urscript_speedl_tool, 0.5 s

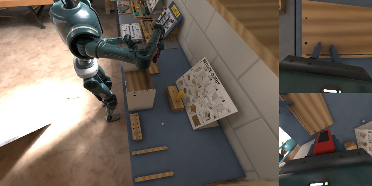R 126 688 773, 2 100 -3, 99 -2 -10, 42. L 3 860 955, 48 88 -1, -3 0 -100, 30. Base. Camera 1712, 1 85 53, 100 -1 0

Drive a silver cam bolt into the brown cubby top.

speedl(in_tool([-0.001, -0.001, 0.005, 0.00, 0.00, 0.00]), a=5) # right
rq_move(208) # right
speedl(in_tool([0.000, 0.000, 0.000, 0.00, 0.00, 0.00]), a=5) # left
rq_move(186) # left
set_base([0.000, 0.000, 0.000])
